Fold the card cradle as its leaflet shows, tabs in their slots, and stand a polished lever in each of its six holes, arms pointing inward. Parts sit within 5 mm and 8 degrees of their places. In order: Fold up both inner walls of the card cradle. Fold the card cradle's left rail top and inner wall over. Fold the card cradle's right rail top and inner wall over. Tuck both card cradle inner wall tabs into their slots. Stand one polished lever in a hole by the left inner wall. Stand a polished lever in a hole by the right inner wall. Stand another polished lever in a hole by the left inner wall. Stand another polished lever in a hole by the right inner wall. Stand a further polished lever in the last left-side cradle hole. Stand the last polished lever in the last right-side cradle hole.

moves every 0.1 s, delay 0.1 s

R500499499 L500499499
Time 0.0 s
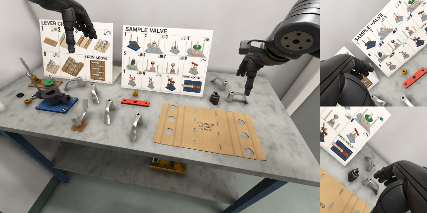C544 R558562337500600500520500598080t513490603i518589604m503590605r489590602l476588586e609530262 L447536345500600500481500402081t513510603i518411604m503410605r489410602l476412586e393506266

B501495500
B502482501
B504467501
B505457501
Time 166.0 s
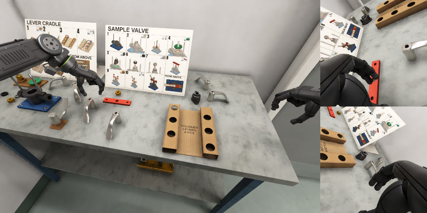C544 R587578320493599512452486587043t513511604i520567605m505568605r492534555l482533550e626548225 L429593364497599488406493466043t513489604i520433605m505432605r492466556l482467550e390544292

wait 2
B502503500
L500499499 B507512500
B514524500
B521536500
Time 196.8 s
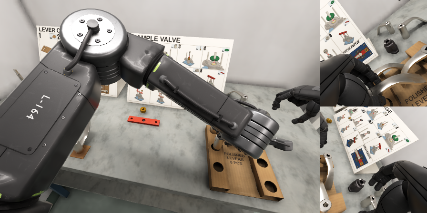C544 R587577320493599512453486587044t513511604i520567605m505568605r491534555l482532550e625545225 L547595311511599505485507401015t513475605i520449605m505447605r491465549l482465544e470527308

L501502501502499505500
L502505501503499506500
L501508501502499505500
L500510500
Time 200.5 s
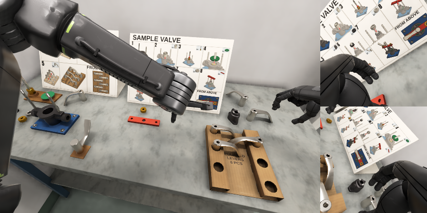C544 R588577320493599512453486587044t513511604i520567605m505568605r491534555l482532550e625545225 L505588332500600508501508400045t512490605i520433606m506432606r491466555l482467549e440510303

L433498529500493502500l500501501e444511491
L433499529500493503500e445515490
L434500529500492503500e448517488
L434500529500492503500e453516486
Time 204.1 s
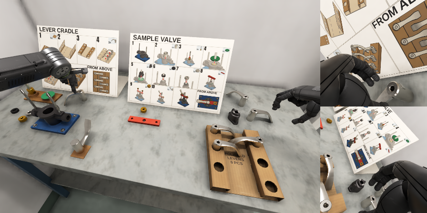C544 R588577320493599512453486587044t513511604i520567605m505568605r491534555l482532550e626545225 L402600380488599502540507408035t513485605i520438606m506438606r492466556l482467550e387544288

Lt500495500i500506500m500506500
L500504499t500494500i500506500m500506500
Lt500494500i500506500m500506500
Lt500494500i500503500m500506500
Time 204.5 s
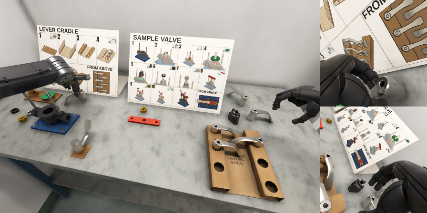C544 R588577320493599512453486587044t513511604i520567605m505568605r491534555l482532550e626545224 L401605380488599502540507409021t513479605i520445606m506445606r492466556l482467550e387547288

Li500501499m500506499
Lt500495499i499504499m500503499
Lt501491497i499506498m499504497r500500498l501499498
hold
Lr500500497l501500498
Lm500503499l500500498
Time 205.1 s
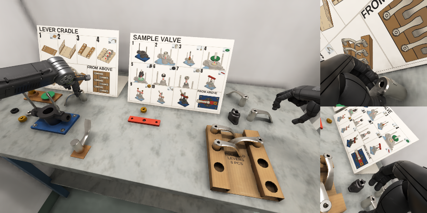C544 R588577320493599512453486587044t513511604i520567605m505568605r491534555l482532550e626545224 L402606380488599502540507409014t513476605i520449605m505449605r492466554l482467548e387547289

Lr500500498l500500498
hold
Li499504499r500500498l500500498
L500498499t500493498r500500498
L500495499t500494499i500503500m500503499r500499498l500499499
L500489498
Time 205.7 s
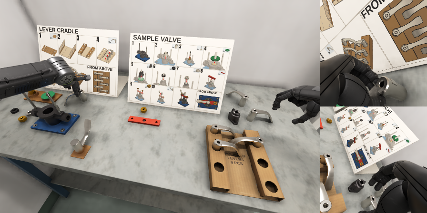C544 R588577320493599512453486587044t513511604i520567605m505568605r491534555l482532550e626545224 L402605380488599502540507409015t513476605i520448605m505449605r492466550l482467545e387547289

L501475498
L504462496m500503499
L511453493
L520452488t501492498
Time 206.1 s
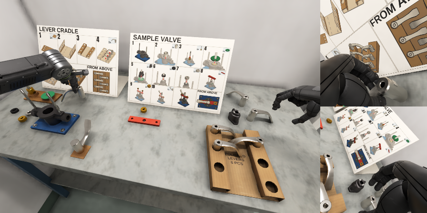C544 R588577320493599512453486587044t513511604i520567605m505568605r491534555l482532550e626545224 L402598379488599502540507409015t512476605i521448606m506449606r492465549l482466545e386546287

L534459481500501501500t501491497i499504498m499504498e501484497
L547469474500503501500r500499499
L556481469500504500500t501492498i499505498l500500499
L561490467e508486506
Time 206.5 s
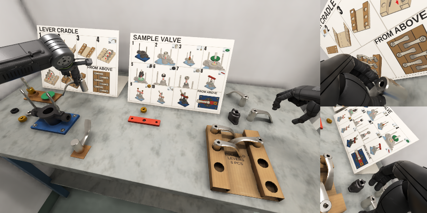C544 R588577320493599512453486587044t513511604i520567605m505568605r491534555l482532550e626545224 L413586374488599503538508408014t513475604i520448605m505449605r492465549l482466545e386542286

L563495466499504500500e513482510
L564498465499504500500e518474512
L564499465499504500500e523470514
L564499465499503500500e530462515
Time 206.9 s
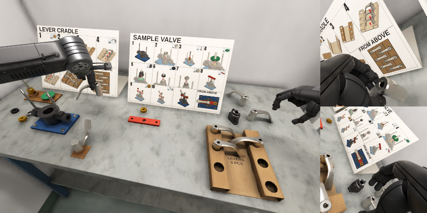C544 R588577320493599512453486587044t513511604i520567605m505568605r491534555l482532550e626545224 L433584363488599504534508406014t513476605i520449605m505449605r492464549l482466544e389537288

L564499464499503500500e538456515
L563499464499503500500e544454515
L563499464499503500500e550454513
L563499465499504499500e556455511
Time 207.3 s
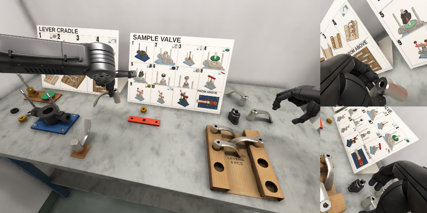C544 R588577320493599512453486587044t513511604i520567605m505568605r491534555l482532550e626545224 L454584353487599504531507405014t513476605i520449605m505449605r492464549l482466544e399524293

L563499465e561458509
L563499465500503499500e566460505
L563499464500503500500e567467503
L563499464500504500500e570469498
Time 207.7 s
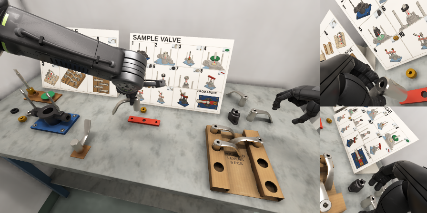C544 R588577320493599512453486587044t513511604i520567605m505568605r491534555l482532550e625545224 L474584342488599504527507404014t513476605i520449605m505449605r492464549l482466544e418510296

L562500464499504500500e569475495
L562500465499504499500e568480492
L563499465499504499500e567485489
L563499465500504499500e564491489
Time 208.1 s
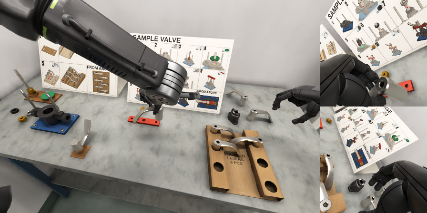C544 R588577320493599512453486587044t513511604i520567605m505568605r491534555l482532550e625545225 L494584331488599504523507403014t513476605i520449605m505449605r492464549l482466544e440501295

L563499465e560498490
L559499467500503499500e552506495
L542499475e535509499
L523499486
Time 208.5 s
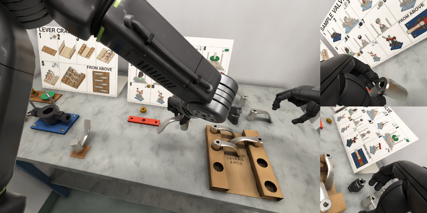C544 R588577320493599512453486587044t513511604i520567605m505568605r491534555l482532550e625545225 L514584321488599505520508402014t513476605i520449605m505449605r492464549l482466544e459499292

hold
hold
L499499499500501500500
hold
